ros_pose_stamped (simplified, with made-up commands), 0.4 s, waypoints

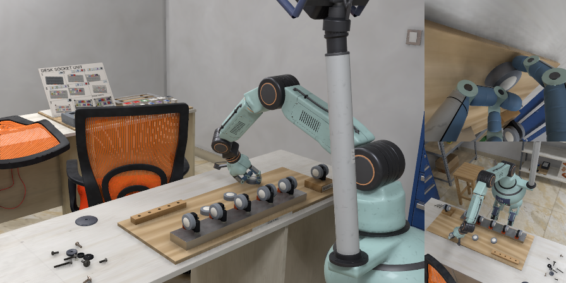R 580 -183 19, 0 -61 -80, 0 -80 61, 44, tips 0 24 115, 30 15 150, -29 15 150. Base. Camera -651 1129 748, 71 -64 -30, -67 -75 2
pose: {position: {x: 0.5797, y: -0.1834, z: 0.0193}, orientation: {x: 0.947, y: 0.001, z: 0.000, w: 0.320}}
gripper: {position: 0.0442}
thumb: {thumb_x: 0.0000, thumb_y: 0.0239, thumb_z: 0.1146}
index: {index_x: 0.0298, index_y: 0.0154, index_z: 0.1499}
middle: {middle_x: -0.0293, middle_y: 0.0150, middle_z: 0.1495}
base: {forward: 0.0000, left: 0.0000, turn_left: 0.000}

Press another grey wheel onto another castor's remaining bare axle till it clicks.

pose: {position: {x: 0.5738, y: -0.1774, z: 0.0434}, orientation: {x: 0.955, y: 0.002, z: -0.002, w: 0.296}}
gripper: {position: 0.0275}
thumb: {thumb_x: 0.0000, thumb_y: 0.0237, thumb_z: 0.1144}
index: {index_x: 0.0143, index_y: 0.0090, index_z: 0.1458}
middle: {middle_x: -0.0148, middle_y: 0.0089, middle_z: 0.1459}
base: {forward: -0.0001, left: 0.0000, turn_left: 0.000}
